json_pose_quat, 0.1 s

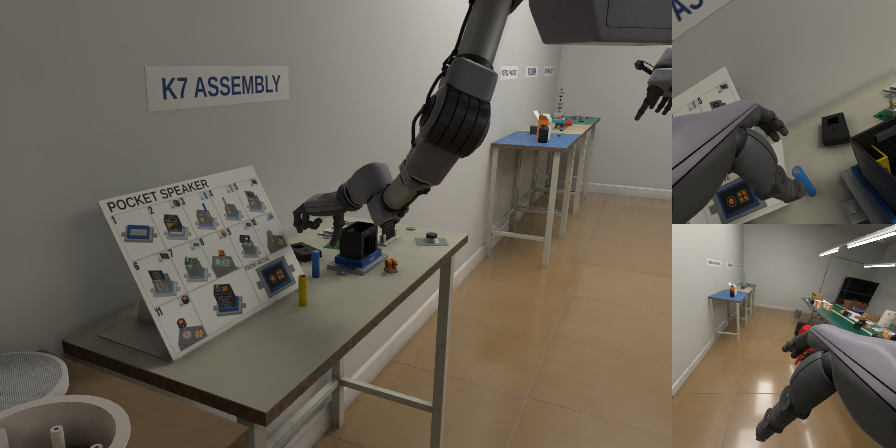R 500 -597 354, 49 1 -87, 38 -90 20, 96, tips 15 -12 123, 26 105 124, 5 106 125, -16 106 122, -40 102 103. L 315 496 109, 33 12 -94, -64 -70 -32, 69, tips 15 -5 124, 24 -89 125, 5 -89 125, -11 -40 66, -27 -38 59. Base. Camera -911 817 491, 92 -28 -27, -29 -96 0
{"right": {"position": [0.500, -0.597, 0.354], "rotation": [0.049, 0.943, 0.213, 0.250], "gripper": 0.096, "thumb": [0.015, -0.012, 0.123], "index": [0.026, 0.105, 0.124], "middle": [0.005, 0.106, 0.125], "ring": [-0.016, 0.106, 0.122], "little": [-0.040, 0.102, 0.103]}, "left": {"position": [0.315, 0.496, 0.109], "rotation": [0.118, -0.911, 0.371, -0.135], "gripper": 0.069, "thumb": [0.015, -0.005, 0.124], "index": [0.024, -0.089, 0.125], "middle": [0.005, -0.089, 0.125], "ring": [-0.011, -0.040, 0.066], "little": [-0.027, -0.038, 0.059]}, "base": [0.000, 0.000, 0.000]}

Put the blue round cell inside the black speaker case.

{"left": {"position": [0.313, 0.502, 0.096], "rotation": [0.132, -0.911, 0.369, -0.131], "ring": [-0.012, -0.041, 0.066]}}
